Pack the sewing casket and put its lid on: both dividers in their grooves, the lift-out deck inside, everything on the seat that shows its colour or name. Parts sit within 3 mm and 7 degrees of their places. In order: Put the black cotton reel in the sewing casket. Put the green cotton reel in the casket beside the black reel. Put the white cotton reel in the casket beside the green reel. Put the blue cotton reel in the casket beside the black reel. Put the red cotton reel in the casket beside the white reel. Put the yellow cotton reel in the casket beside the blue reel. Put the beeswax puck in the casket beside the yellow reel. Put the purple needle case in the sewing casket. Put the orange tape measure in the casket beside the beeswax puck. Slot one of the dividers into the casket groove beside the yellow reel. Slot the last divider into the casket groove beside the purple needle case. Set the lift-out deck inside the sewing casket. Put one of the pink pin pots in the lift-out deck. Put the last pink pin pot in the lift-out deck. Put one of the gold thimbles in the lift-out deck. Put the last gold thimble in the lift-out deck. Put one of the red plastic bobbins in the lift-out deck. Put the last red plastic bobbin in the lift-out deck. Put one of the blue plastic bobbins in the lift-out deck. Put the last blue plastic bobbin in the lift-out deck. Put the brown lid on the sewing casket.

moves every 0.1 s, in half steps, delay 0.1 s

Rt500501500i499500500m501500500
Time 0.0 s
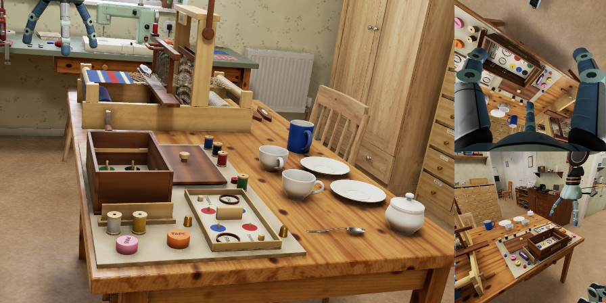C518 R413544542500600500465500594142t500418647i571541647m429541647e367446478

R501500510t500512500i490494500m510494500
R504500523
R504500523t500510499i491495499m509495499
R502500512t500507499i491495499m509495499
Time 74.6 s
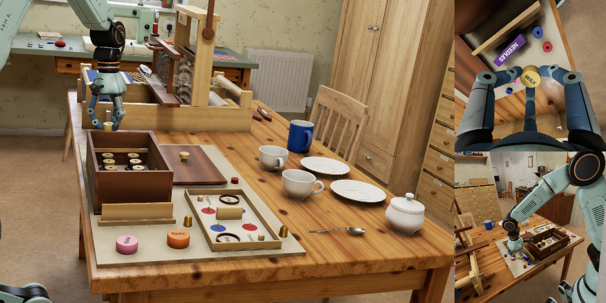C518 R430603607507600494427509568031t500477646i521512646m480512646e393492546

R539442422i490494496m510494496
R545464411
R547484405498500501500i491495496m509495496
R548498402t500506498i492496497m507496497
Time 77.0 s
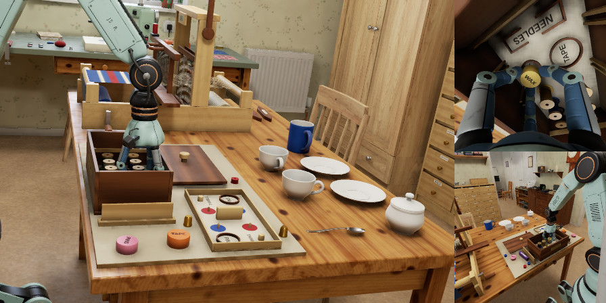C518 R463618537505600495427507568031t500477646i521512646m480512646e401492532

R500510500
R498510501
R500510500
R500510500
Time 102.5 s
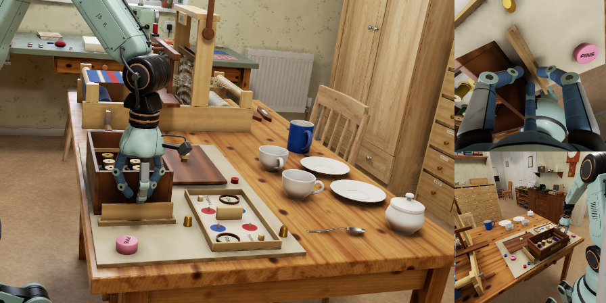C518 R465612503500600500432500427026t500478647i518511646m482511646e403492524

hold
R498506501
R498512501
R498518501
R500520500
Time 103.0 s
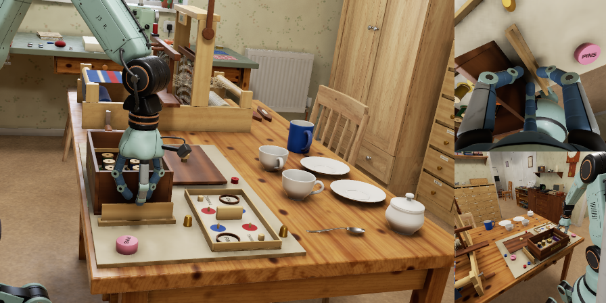C518 R465613504500600500432500427026t500478647i518511646m482511646e405492524

R502518499
R500512500t500505500i496497501m504497501
R500506500i492495501m508495501
R500504500t500505500i496498500m504497500
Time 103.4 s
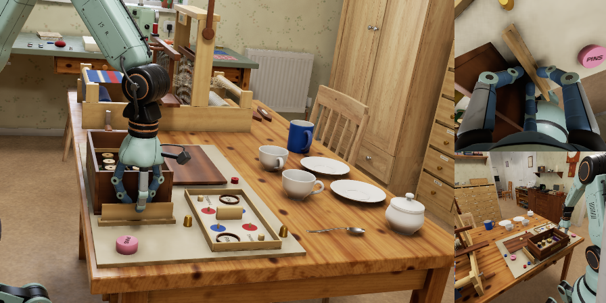C518 R465617504499600500432500427022t500481647i516510647m484510647e406493524

Rt500505500i495497500m505497500
Rt500503500i498499499m502499499
Rt500506497i490494495m510495495
Rt500511494i483490490m517491490
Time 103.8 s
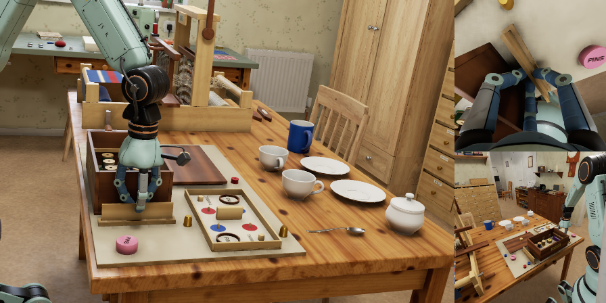C518 R465617503500600500432500427011t500486647i512507647m489506647e407493524

Rt500511494i483490490m516491490
Rt500510494i481489487m515494491
Rm513497493
Rt500509495
R500496500i481488487
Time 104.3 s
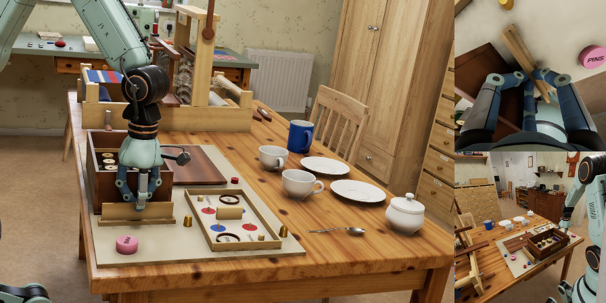C518 R465617503500600500432500427002t500490644i510506646m494501644e407493524

R500476500i480488486m514498492
R500450500
R498420501t500510494i481489487m515494490
R498402504500496500500
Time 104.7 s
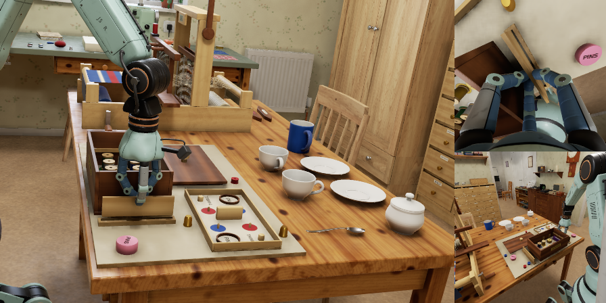C518 R465610503500600500432500427002t500490644i510506646m494501644e400491525

R496408511500476500500
R493426516501456502500
R493446522501440502500t500510494i480488486m516495489
R492460525500432500500
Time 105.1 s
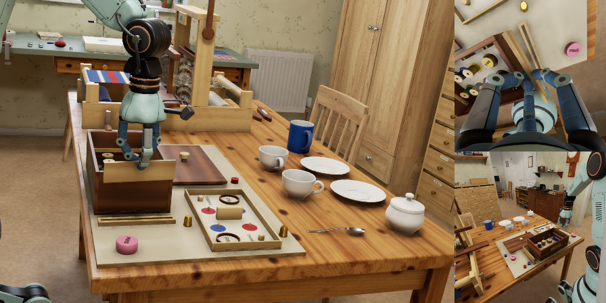C518 R464591506500600501450500413002t500490644i510506646m494500643e390487528

R491474529502428499500t500511494
R489484533503428500500i479488485m517494489
R489490536501428502500
R489496536500430500500
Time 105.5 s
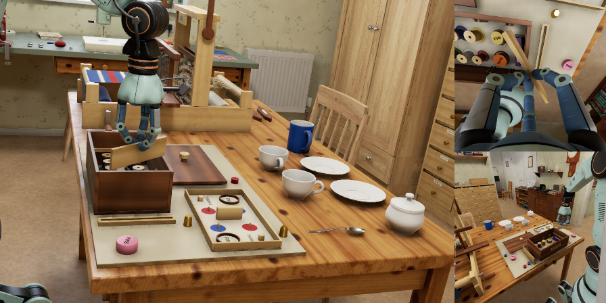C518 R462586513500600501501501400002t500490644i510505646m494500643e385486529

R489502536502430499500
R489506533502428499500
R488508532502428499500m517495489
R489508533502430499500
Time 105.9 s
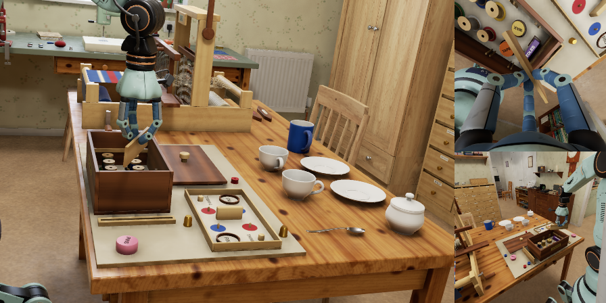C518 R460587520500600501552501415002t500490644i510505646m494500643e382486530

R489510533502428499500
R489510533502428499500
R489510533502428499500
R489512533502428499500
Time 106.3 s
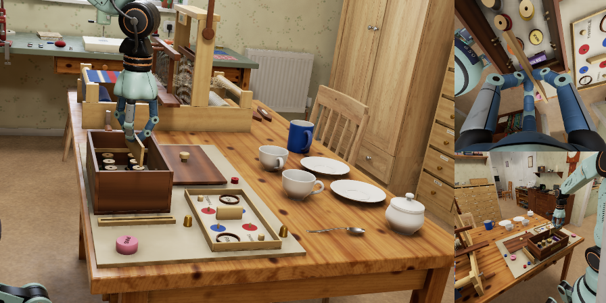C518 R457589528500600502588501453002t500490644i510505646m494500643e380486529

R487512534502428499500
R487514537502430499500
R487518537500430497500
R487522537500432497500
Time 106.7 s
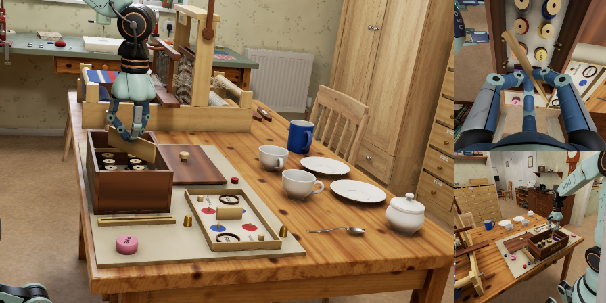C518 R455592535500600503600500505002t500490644i510505646m494500643e379485529

R489530533502446499500
R491538526502462499500i479487485
R496536514502482499500
R497530505
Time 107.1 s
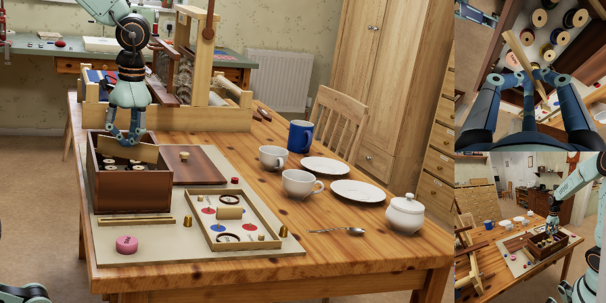C518 R452599542501600503592498540002t500490644i510505646m494500643e382486529

R500518500m517496489
R500510500500500500500
hold
hold
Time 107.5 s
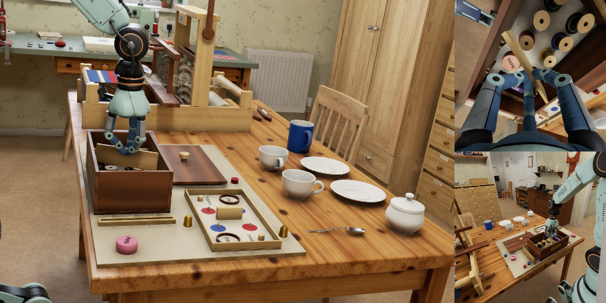C518 R452602542500600503591498541002t500490644i510505646m494500643e384486529

hold
R502500499500486500500
R503502500503474500500
R501504502503470500500
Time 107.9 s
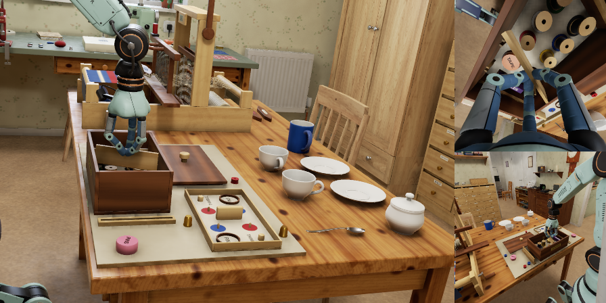C518 R452602542500600504587498549002t500490644i510505646m494500643e384486529

R501504502500472500500
R501502502500474500500
R503502500500476500500
R502502499500480500500
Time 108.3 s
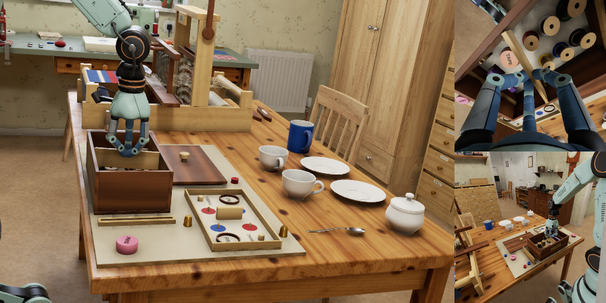C518 R453603542499600505576498565002t500490644i510505646m494500643e386487530

R500502500500482500500
R500502500503484500500
R500502500503486500500
R500502500500490500500
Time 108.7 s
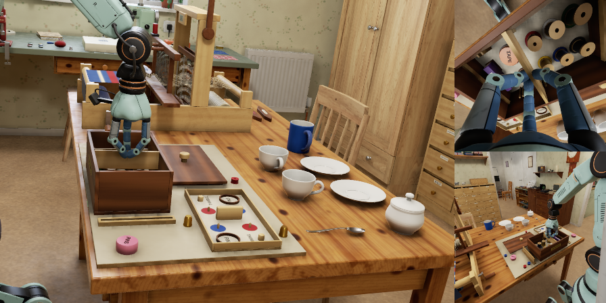C518 R453604542499600506567497574002t500490644i510505646m494500643e386487530

R500500500500494500500
R500500500500496500500
hold
hold
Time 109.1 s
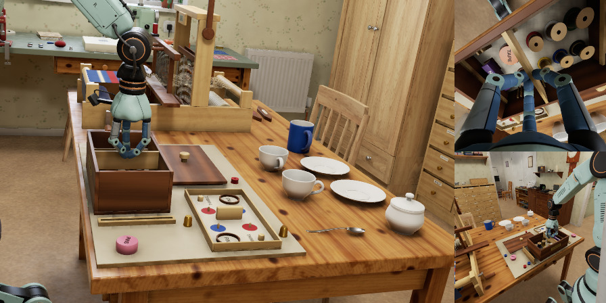C518 R453604542498600505564497577002t500490644i510505646m494500643e386487530

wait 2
R500500500500498500500
R500504500m518497490
R500508500
R500510500
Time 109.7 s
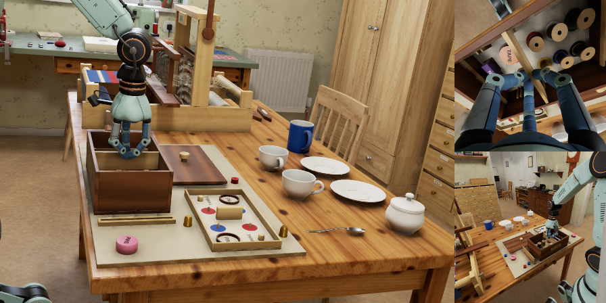C518 R453605542498600505564497577002t500491644i510505646m494500643e387487530

R500510500
R500512500m517497490
R500512500i480487485
R500510500i480487486
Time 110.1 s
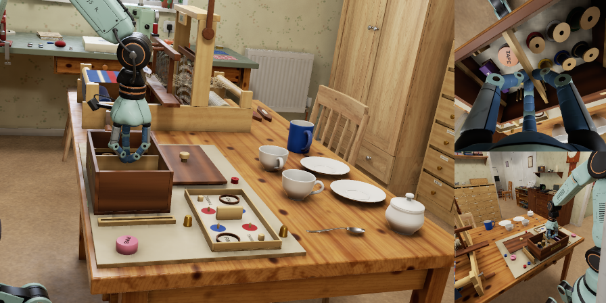C518 R453607542498600505564497577002t500491644i510505646m494500643e389487530

R500510500t500510494
R500512500
R500512500
R500510500m517498490
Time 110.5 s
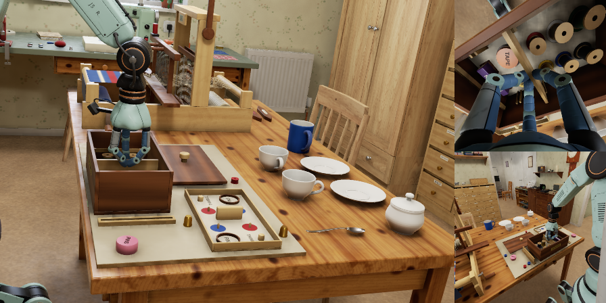C518 R453609542498600505564497577002t500490644i510505646m494500643e390488530

R500510500
R500510500
R500510500i480487485
R500510500t500511494
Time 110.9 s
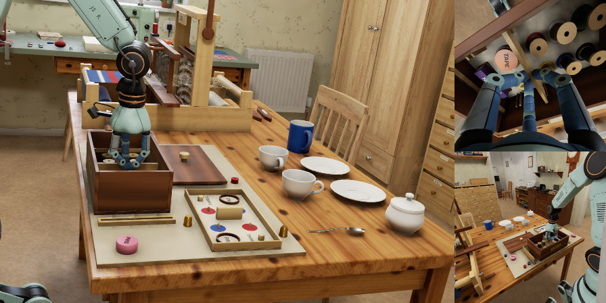C518 R453612542498600505564497577002t500491644i510505646m494500643e392488531

R500510500
R500510500
R500512500
R500512500
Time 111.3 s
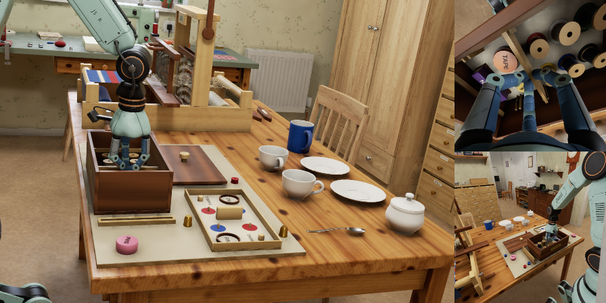C518 R453614542498600505564497577002t500491644i510505646m494500643e394489531

R500510500
hold
R500502500t500510494
hold
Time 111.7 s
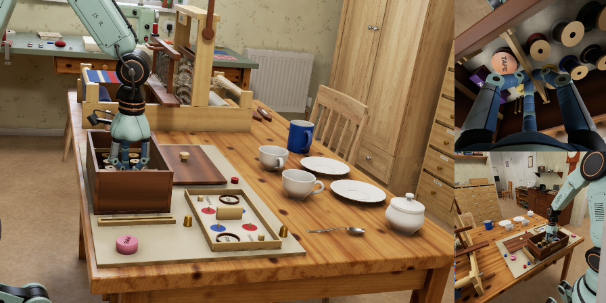C518 R453615542498600505564497577002t500491644i510505646m494500643e395489531

hold
Rt500508496i484490490m512497493
Rt500503499i494496497m505499498
Rt500499500i501500500m499501500
Rt500497500i503502500m497502500
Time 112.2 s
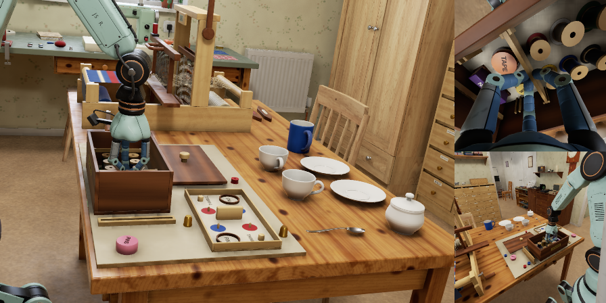C518 R453615542498600505564497577004t500490644i511506647m493500644e395489531

Rt500495500i504502500m496503500
Rt500495501i505503500m491507502
Rt500495501m491508502
Rt500496502m494506502
